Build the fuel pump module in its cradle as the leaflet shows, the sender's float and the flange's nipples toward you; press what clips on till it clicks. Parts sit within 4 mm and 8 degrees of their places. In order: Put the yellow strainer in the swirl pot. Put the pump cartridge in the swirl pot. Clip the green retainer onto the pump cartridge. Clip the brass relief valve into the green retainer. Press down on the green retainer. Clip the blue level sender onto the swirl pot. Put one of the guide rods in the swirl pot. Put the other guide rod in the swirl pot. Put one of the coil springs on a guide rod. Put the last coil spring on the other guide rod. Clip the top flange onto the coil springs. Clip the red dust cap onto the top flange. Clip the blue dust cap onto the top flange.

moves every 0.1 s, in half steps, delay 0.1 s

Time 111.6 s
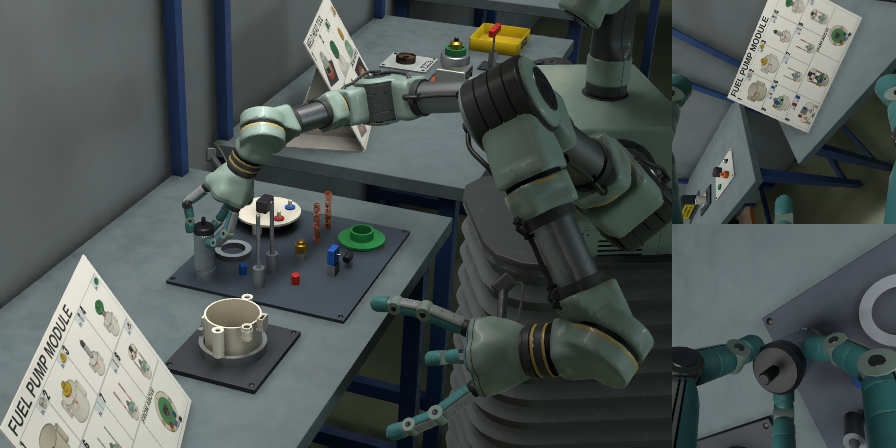C527 R445743711453588503588546511035t500474646i521512646m478513646e527691754 L526683519414537536549541577142t500582647i571459647m429459647e554612541

R500460500t500515494i481489490m521488489
R502450501t500517493i479488488m524487487
R503448499t500519492i476486486m526485485
R504458501t500519491i475486485m527485484
R503472499
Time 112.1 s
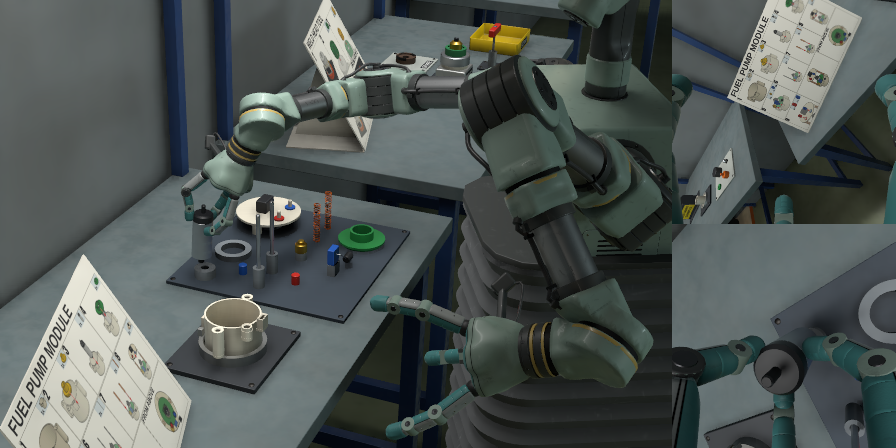C527 R445735712453588504588546511034t500475646i521513646m478512646e526687755 L526683519414537536549541577142t500582647i571459647m429459647e554612541

Rm528485484
hold
hold
R506478487
R512460472498496499500
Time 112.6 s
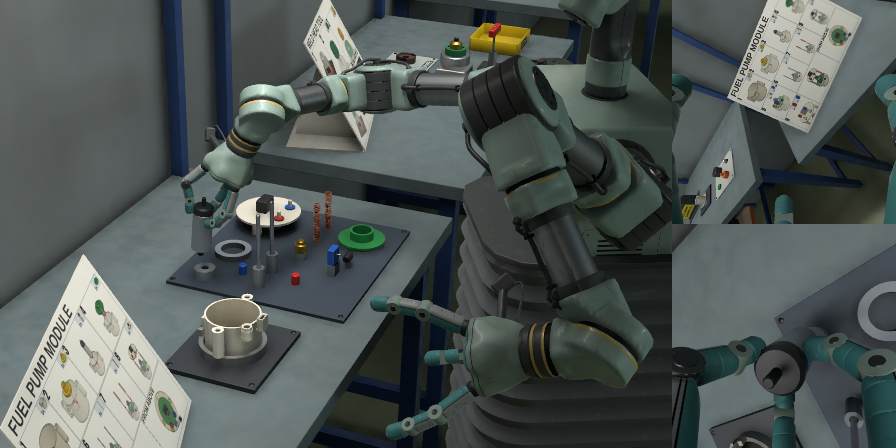C527 R445732711453588504588546511033t500475645i521513646m478513646e526686755 L526683519414537536549541577142t500582647i571459647m429459647e554612541

R520438443497494501500
R529430423496492499500
R532428403494490498500e466458462
R536436394494488498500t500518492m528486484e465460456
R539448386494488498500e463466448
